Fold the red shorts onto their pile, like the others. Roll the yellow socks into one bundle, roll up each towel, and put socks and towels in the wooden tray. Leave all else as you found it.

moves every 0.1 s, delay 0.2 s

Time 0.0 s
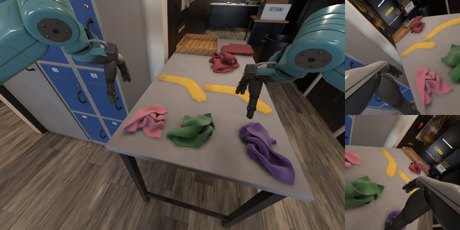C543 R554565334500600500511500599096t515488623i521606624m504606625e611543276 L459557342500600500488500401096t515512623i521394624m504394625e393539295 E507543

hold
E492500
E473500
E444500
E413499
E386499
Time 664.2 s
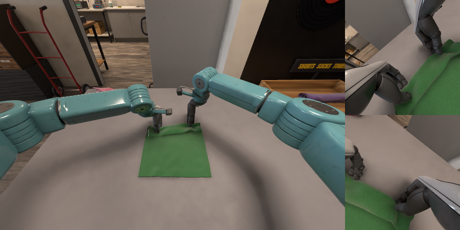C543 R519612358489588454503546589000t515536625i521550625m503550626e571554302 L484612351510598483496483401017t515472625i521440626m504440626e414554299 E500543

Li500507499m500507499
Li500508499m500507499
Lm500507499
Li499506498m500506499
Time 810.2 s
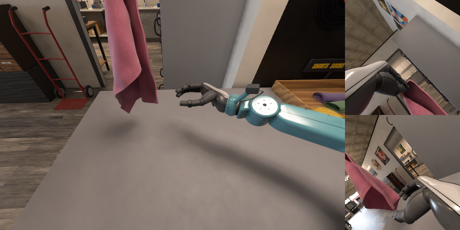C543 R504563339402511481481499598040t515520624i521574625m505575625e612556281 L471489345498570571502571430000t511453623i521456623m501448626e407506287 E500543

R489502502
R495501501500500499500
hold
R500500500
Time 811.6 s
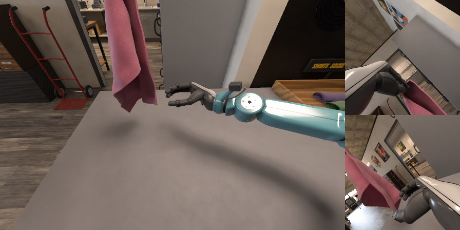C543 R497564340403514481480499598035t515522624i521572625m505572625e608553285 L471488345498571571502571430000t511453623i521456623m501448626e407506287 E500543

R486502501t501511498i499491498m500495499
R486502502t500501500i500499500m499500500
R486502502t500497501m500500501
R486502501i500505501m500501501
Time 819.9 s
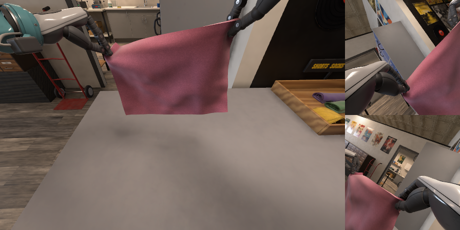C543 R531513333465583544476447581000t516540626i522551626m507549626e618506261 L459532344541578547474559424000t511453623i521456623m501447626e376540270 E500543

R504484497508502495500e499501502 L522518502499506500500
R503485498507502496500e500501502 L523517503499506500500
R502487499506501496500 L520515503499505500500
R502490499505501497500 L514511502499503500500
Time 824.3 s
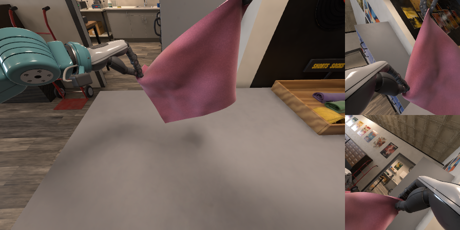C543 R533502334472577557467437570000t516540625i522551626m507549626e617506262 L475546344547580537462556426000t511452623i521456623m501447626e382546277 E500543

R497499512499487499500 L510511489499503503500
R496499512499488499500 L512511490498503502500
R496499512499488500500 L513511490498503502500
R497500512499488500500 L513510490498504503500e505499506
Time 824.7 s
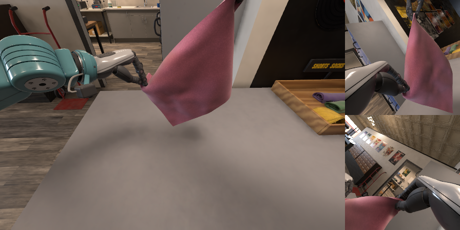C543 R531501340462579549452438562000t516540626i522551626m507549626e617510267 L480551339544583533456552427000t511452623i521456623m501447626e383547279 E500543

R497500511500487499500 L515510490498504503500e506499507
R496499511500487499500 L516510490499504502500e508501508
R495499511499488499500 L518511490499504502500
R496500511499488499500 L520510490498503502500
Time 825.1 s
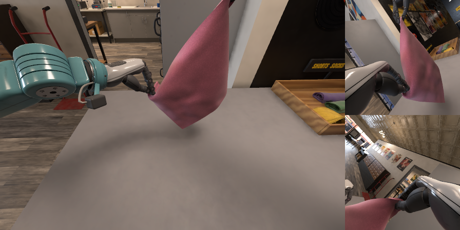C543 R529501344455579541442439554000t516540626i522551626m507549626e615512271 L485555335543586529451549428000t511452623i521456623m501447626e385547281 E500543

R496499510500488499500 L522510490498503502500
R496499509500489499500 L523509491499504502500
R495500508499489499500e485501514 L522509491499504502500
R495500508499490499500 L521508492499503502500
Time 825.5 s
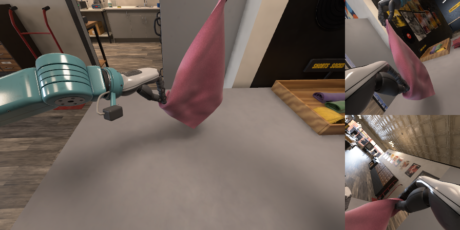C543 R527500349449580531431441542000t517540626i522551626m507549626e607515281 L495560330541588524445545430000t511452623i521456623m501447626e393549288 E500543

R497499506500492499500 L518507494499502502500
R498499504500495499500 L513505496499502501500
R499500502500497499500 L507503497
hold
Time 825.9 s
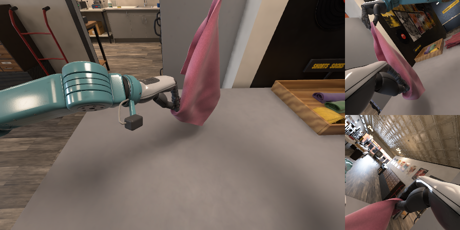C543 R525501351447581523425442533000t517540626i522551626m507549626e602515286 L503564327540589521441543431000t511452623i521456623m501447626e399550292 E500543

hold
hold
R500499500
R500499500
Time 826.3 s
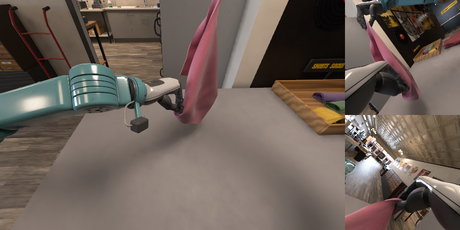C543 R525501352447582522424443532000t517540626i522551626m507549626e601516286 L504564326540589521441542432000t511452623i521456623m501447626e399550292 E500543

hold
hold
hold
hold
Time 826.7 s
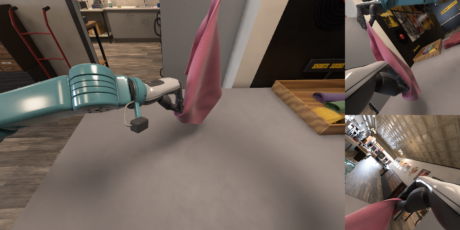C543 R525501352447582522424443532000t517540626i522551626m507549626e601515286 L504564326540589521441542432000t511452623i521456623m501447626e399550292 E500543

hold
hold
hold
hold
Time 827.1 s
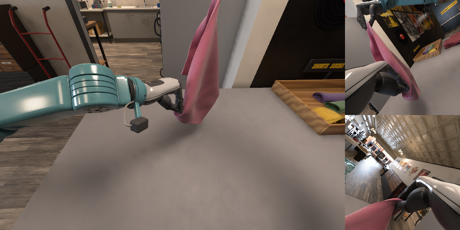C543 R525501352447582522424443532000t517540626i522551626m507549626e601515286 L504564326540589521441542432000t511452623i521456623m501447626e399550292 E500543

hold
hold
hold
hold
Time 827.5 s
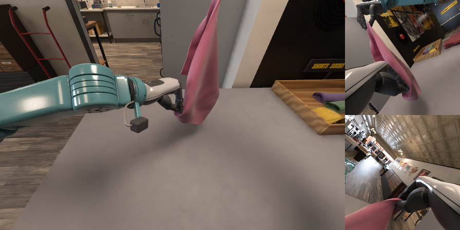C543 R525501352447582522424443532000t517540626i522551626m507549626e601515286 L504564326540589521441542432000t511452623i521456623m501447626e399550292 E500543

hold
hold
hold
hold
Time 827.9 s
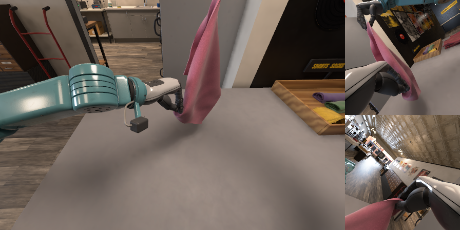C543 R525501352447582522424443532000t517540626i522551626m507549626e601515286 L504564326540589521441542432000t511452623i521456623m501447626e399550292 E500543

hold
hold
hold
hold
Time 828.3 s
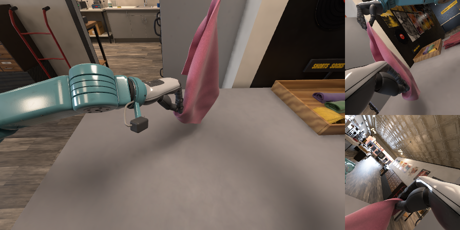C543 R525501352447582522424443532000t517540626i522551626m507549626e601515286 L504564326540589521441542432000t511452623i521456623m501447626e399550292 E500543

hold
hold
hold
hold
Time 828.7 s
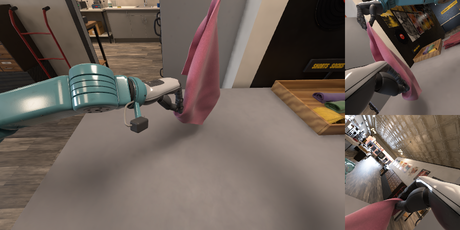C543 R525501352447582522424443532000t517540626i522551626m507549626e601515286 L504564326540589521441542432000t511452623i521456623m501447626e399550292 E500543

hold
hold
hold
hold
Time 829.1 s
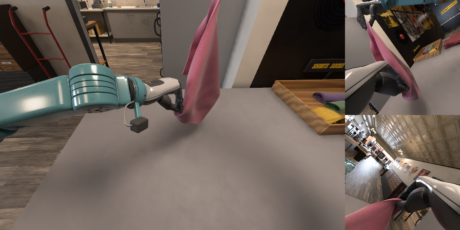C543 R525501352447582522424443532000t517540626i522551626m507549626e601515286 L504564326540589521441542432000t511452623i521456623m501447626e399550292 E500543

L503498497500501500500
L507496492500502500500
L511494488500503500500
L515493485499504500500
L518494486499504500500
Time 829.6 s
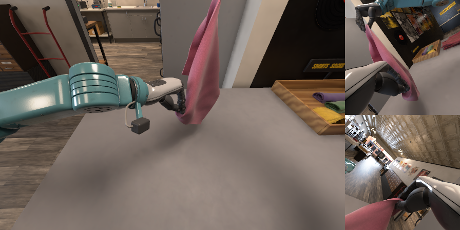C543 R525501352447582522424443532000t517540626i522551626m507549626e601515286 L507563323541589520439542433000t511452623i521456623m501447626e401550294 E500543

L521495489500505500500
L523497495500505500500e519495509
L524500499500505500500e520496509
L525501502500505500500e520499509
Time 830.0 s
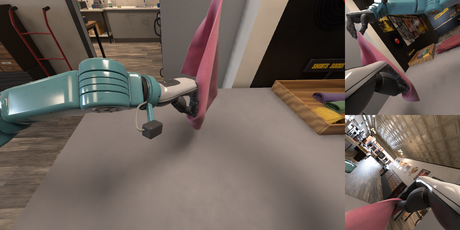C543 R525501352447582522424443532000t517540626i522551626m507549626e601515286 L516561319542590516435542437000t511452623i521456623m501447626e409548297 E500543

L524502504500504500500e520501508
L524502506500504499500e520501506
L523503507501503499500
L522505509
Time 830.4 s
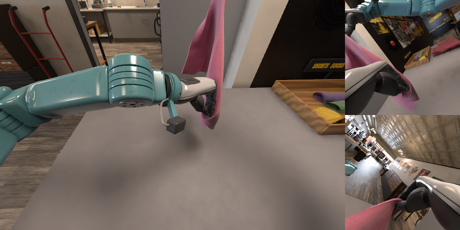C543 R525500352447582522424443532000t517540626i522551626m507549626e601515286 L525561319542590513431542441000t511452623i521456623m501447626e415547300 E500543

L521506511500500500500
L519505514499499501500
L517505516499498501500
L515506518499496502500
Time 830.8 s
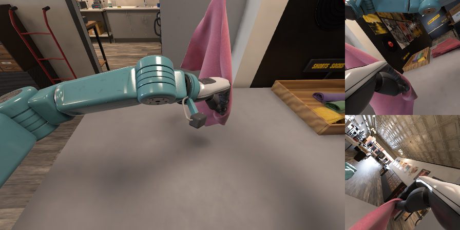C543 R525501352447582522424443532000t517540626i522551626m507549626e601515286 L534563324543590513430542442000t511452623i521456623m501447626e424548302 E500543

L513508519498495502500
L509506516498496502500
L506505511499497501500
L503503506
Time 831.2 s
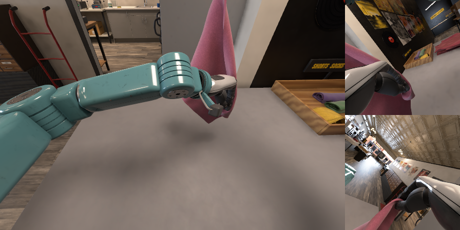C543 R525501352447582522424443532000t517540626i522551626m507549626e601515286 L541566332539591512432538437000t511452623i521456623m501447626e433548304 E500543

hold
hold
hold
hold
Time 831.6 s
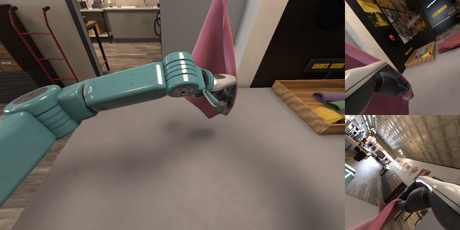C543 R525501352447582522424443532000t517540626i522551626m507549626e601515286 L542567334539591513433537436000t511452623i521456623m501447626e435548304 E500543

hold
hold
hold
hold
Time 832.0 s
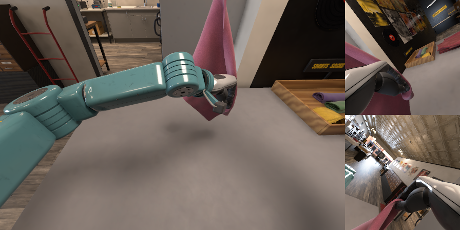C543 R525501352447582522424443532000t517540626i522551626m507549626e601516286 L542567334539591513433538436000t511452623i521456623m501447626e435548304 E500543

hold
hold
hold
hold
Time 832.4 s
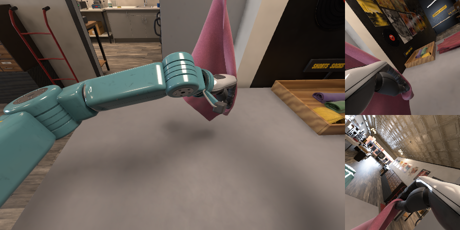C543 R525501352447582522424443532000t517540626i522551626m507549626e601516286 L542567334539591513433538436000t511452623i521456623m501447626e435548304 E500543

hold
hold
hold
hold
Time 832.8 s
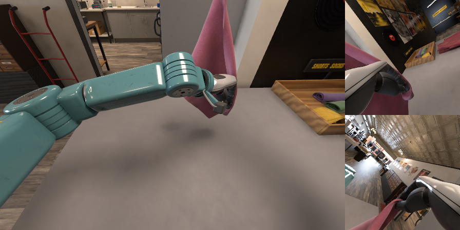C543 R525501352447582522424443532000t517540626i522551626m507549626e601516286 L542567334539591513433538436000t511452623i521456623m501447626e435548304 E500543

hold
hold
hold
hold
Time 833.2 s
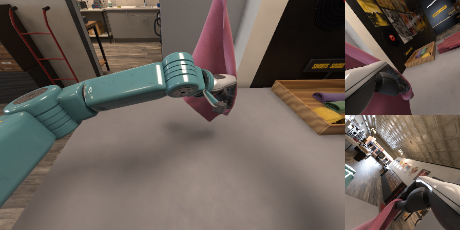C543 R525501352447582522424443532000t517540626i522551626m507549626e601515286 L542567334539591513433538436000t511452623i521456623m501447626e435548304 E500543

hold
hold
hold
hold
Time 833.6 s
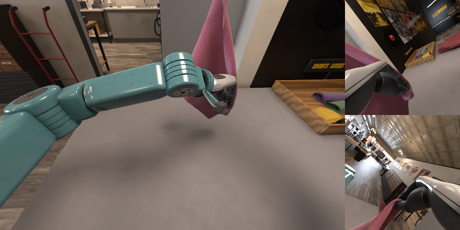C543 R525501352447582522424443532000t517540626i522551626m507549626e601516286 L542567334539591513433538436000t511452623i521456623m501447626e435548304 E500543

hold
hold
hold
hold
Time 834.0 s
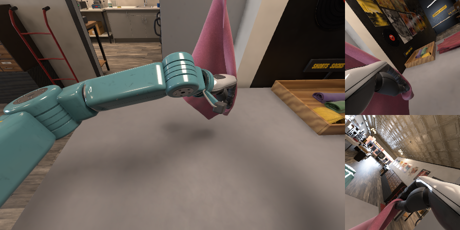C543 R525501352447582522424443532000t517540626i522551626m507549626e601515286 L542567334539591513433538436000t511452623i521456623m501447626e435548304 E500543

hold
hold
hold
hold
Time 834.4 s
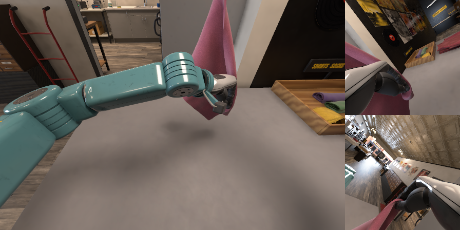C543 R525501352447582522424443532000t517540626i522551626m507549626e601515286 L542567334539591513433538436000t511452623i521456623m501447626e435548304 E500543

hold
hold
hold
hold
